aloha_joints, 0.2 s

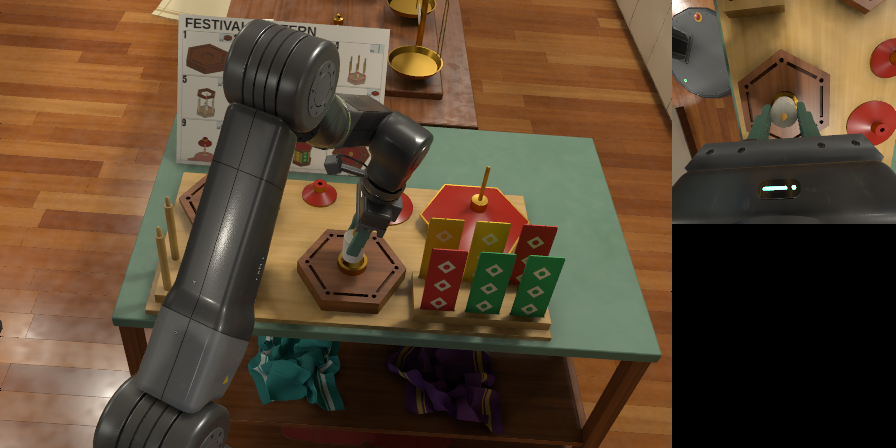R joints -4 46 78 15 64 58, 574 25 107, -13 23 -97, 88 48 0, 35. Torso joints 441. Base. Camera -237 -355 1039, 63 32 -71, 51 -86 6
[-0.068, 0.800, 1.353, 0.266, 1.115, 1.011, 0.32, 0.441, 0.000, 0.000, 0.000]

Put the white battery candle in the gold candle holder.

[-0.068, 0.803, 1.352, 0.266, 1.113, 1.010, 0.23, 0.441, 0.000, 0.000, 0.000]
